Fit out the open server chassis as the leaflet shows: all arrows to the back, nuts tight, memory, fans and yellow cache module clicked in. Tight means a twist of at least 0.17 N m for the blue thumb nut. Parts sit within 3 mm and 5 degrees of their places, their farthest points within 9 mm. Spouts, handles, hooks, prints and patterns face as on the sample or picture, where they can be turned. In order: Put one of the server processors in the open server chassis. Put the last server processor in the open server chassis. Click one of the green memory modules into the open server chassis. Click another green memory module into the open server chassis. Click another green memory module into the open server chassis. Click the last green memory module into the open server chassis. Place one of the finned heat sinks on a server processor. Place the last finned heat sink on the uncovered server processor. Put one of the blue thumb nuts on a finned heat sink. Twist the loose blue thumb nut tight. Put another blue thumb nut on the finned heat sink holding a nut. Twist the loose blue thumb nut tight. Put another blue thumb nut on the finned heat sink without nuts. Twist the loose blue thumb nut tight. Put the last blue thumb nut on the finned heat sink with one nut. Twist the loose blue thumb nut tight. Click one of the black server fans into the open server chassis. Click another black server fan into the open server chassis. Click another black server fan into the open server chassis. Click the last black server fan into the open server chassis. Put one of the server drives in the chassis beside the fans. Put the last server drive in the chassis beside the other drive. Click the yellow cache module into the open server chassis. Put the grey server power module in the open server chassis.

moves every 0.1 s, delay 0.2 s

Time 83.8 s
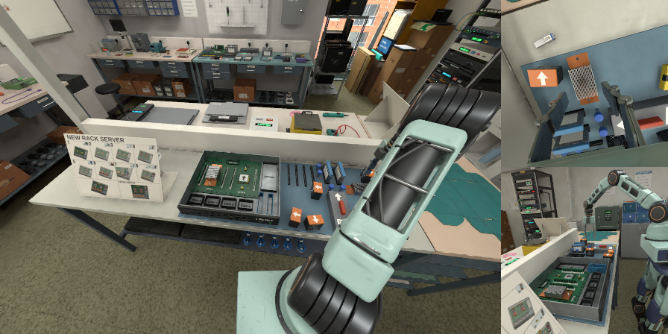C547 R638644366499600500487500401070e582534312 E499547

hold
hold
R500506500
R500511500
R500517500
R500519501
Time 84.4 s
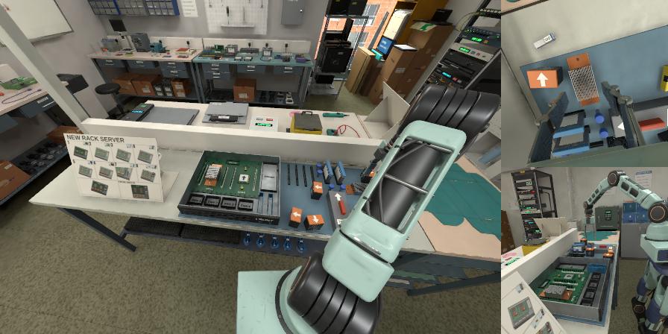C547 R639645367499600500487500401070e583535312 E499547

R500516501
R500511500
hold
hold
R500500500
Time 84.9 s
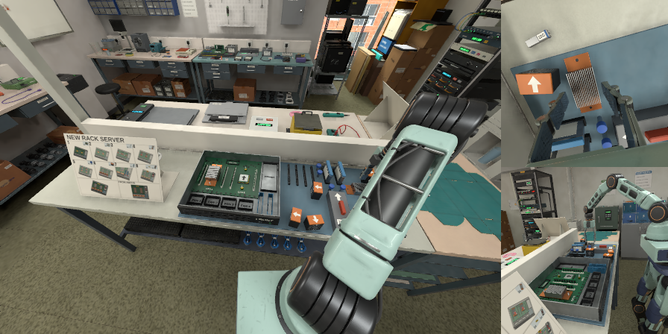C547 R638653367499600500487500401070e584539314 E499547

hold
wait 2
R500504500
R500509500
R500514500
R500517500
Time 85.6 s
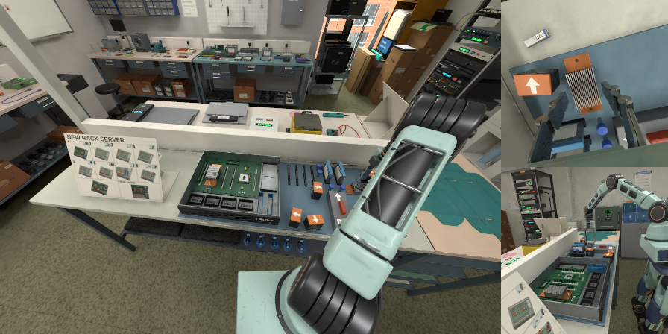C547 R638655367499600500487500401070e585539314 E499547

R500514500
R500509500
R500504500
R500502500
hold
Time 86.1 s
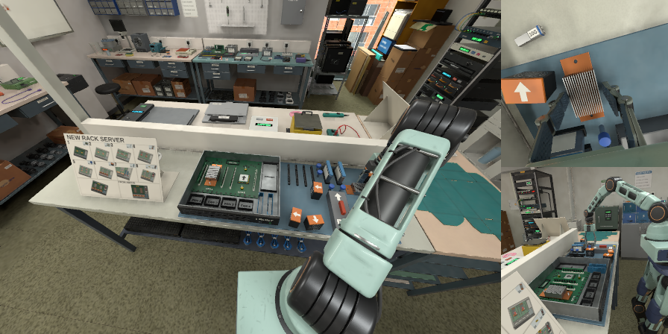C547 R638662367499600500487500401070e586543316 E499547

R500500500500500500474
hold
hold
hold
hold
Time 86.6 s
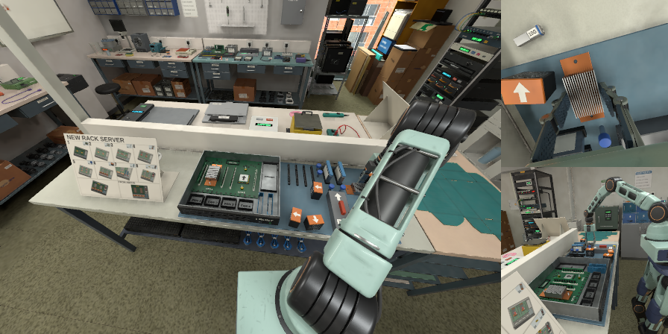C547 R638662367499600500487500401055e586543316 E499547

hold
R500499500
R500493500
R500485500
R500472500
